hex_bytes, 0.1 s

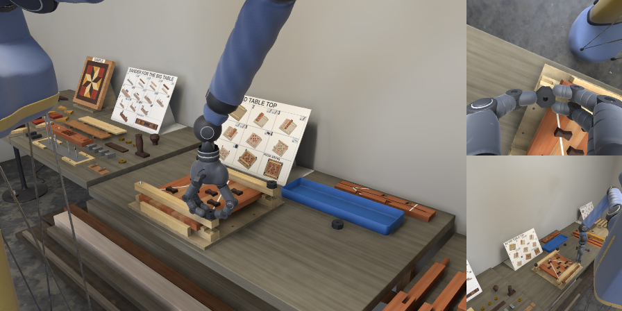R -77 634 1119, 0 100 0, -90 0 43, 24, tips 0 -23 158, 15 23 159, -15 24 159. Base. Camera 724, -1 37 93, 100 2 0

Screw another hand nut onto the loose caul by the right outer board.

8008008008057F5A34F12800800800800800800800800800800800800
